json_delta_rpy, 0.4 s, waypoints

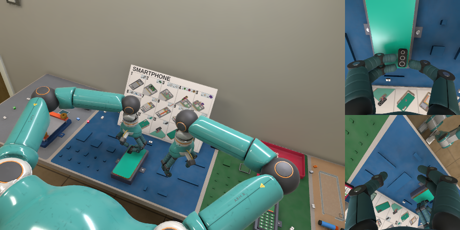R 423 -146 127, 1 1 -100, -73 69 0, 65, tips 0 -42 146, 12 40 146, -12 40 146. L 500 86 48, -1 0 -100, 1 100 0, 22, tips 0 20 129, 12 -19 131, -12 -19 130. Base. Camera -161 -262 881, 73 20 -65, 34 -94 9

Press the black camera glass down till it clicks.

{"right": {"position": {"x": -0.1, "y": 0.0, "z": 0.0}, "grip": 0.52, "thumb": {"thumb_x": 0.0, "thumb_y": 0.2, "thumb_z": 0.0}, "index": {"index_x": 0.0, "index_y": 0.5, "index_z": 0.2}, "middle": {"middle_x": 0.0, "middle_y": 0.1, "middle_z": -0.1}}, "left": {"position": {"x": 0.1, "y": 15.8, "z": -5.1}, "rotation": {"roll": 7.2, "pitch": -0.7, "yaw": -0.9}, "thumb": {"thumb_x": 0.0, "thumb_y": 0.2, "thumb_z": 0.0}, "index": {"index_x": 0.0, "index_y": -0.1, "index_z": -0.1}, "middle": {"middle_x": 0.0, "middle_y": 0.2, "middle_z": 0.0}}, "base": {"forward": -0.1, "left": -0.3, "turn_left": 0.0}}
